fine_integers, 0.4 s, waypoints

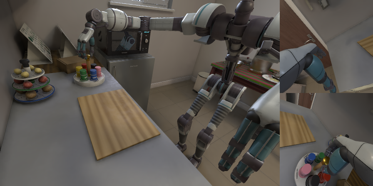R 721 -598 1006, 0 0 -100, 88 48 0, 40, tips 22 28 153, 30 88 155, 6 88 154. L 721 318 1079, 0 0 -100, -100 0 0, 119, tips 22 14 152, 30 -130 154, 6 -130 154. Base. Camera 1030 312 1311, -56 -63 -53, -78 61 10
72124,-59847,100633,16019,27020,-76,3960,2156,2799,15307,3012,8780,15451,590,8818,15431,72098,31815,107905,-22218,22207,3,11900,2155,1354,15194,2991,-12967,15357,582,-13018,15446,0,0,0

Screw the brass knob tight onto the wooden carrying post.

72203,-59796,100640,4747,31078,-14,3977,2145,2813,15307,2974,8777,15458,566,8835,15447,72132,31817,107884,-22220,22214,13,11900,2155,1354,15194,2991,-12967,15357,581,-13018,15446,8,-25,3
